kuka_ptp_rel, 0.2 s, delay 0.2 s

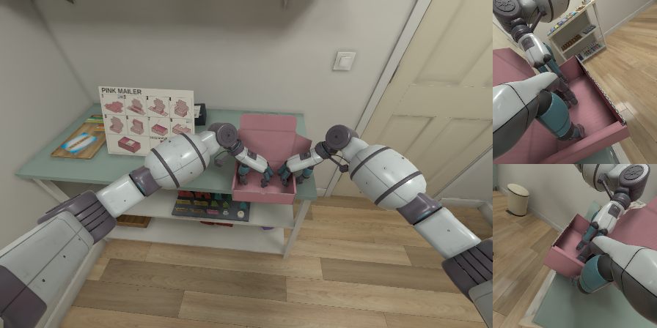R joints 60 35 -47 84 84 -75 -62, 697 -129 831, 1 2 -100, -2 100 2, 13, tips 22 54 150, 30 87 154, 5 88 153. L joints 64 30 -55 86 79 -69 -51, 689 29 823, 1 0 -100, -2 100 0, 51, tips 21 -22 154, 30 -94 155, 6 -94 154. Torso joints 512. Base. Head 6 47. Camera 167 9 1484, 68 7 -73, 10 -99 0

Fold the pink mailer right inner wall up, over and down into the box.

R: PTP_REL {A1 0.04, A2 0.27, A3 0.16, A4 0.35, A5 0.13, A6 -0.23, A7 0.16}
R: GRIP(0.0)
L: PTP_REL {A1 -0.07, A2 0.07, A3 0.00, A4 0.13, A5 -0.02, A6 0.05, A7 0.05}
L: GRIP(53.2)
L: SET_index({index_x 0.9, index_y 1.6, index_z -0.9})
